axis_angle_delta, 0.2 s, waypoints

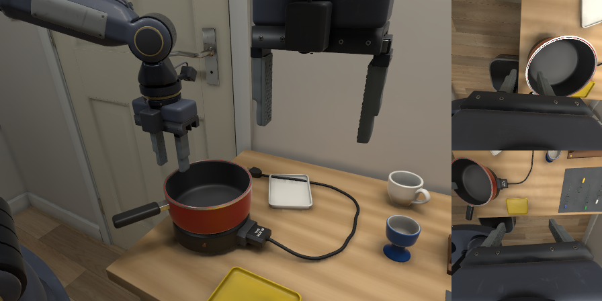R 325 -449 294, 1 1 -100, 5 -100 -1, 93. L 409 -162 131, 0 0 -100, 0 -100 0, 44. Camera 20 -545 426, 74 49 -46, 53 -85 -6

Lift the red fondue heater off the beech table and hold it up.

right position: 0.8 0.5 -1.3; rotation: 0.24 -0.32 0.92 7.6; gripper: 6.2
left position: 0.0 0.0 -2.6; rotation: -0.77 -0.53 0.36 0.1
